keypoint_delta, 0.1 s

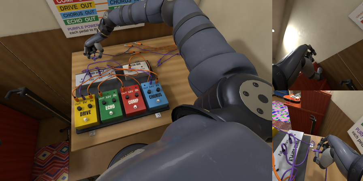R -226 465 489, -4 93 -36, -100 -4 2, 0, tips 18 35 107, 20 55 108, 7 45 63, -10 43 56, -22 42 51. L -508 305 143, -51 50 70, 30 86 -41, 33, tips 15 -13 110, 15 -80 110, 7 -43 74, -10 -40 66, -21 -39 60. Base. Head -36 58. Camera 533, 0 85 53, 100 0 0

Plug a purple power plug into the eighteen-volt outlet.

R500483487504508526504507521t501510495i501492495m500500500r500500500l500500500 L500500500501504498499496502t500500500i499499500m500500500r500500499l500500500 B500500500 E501500
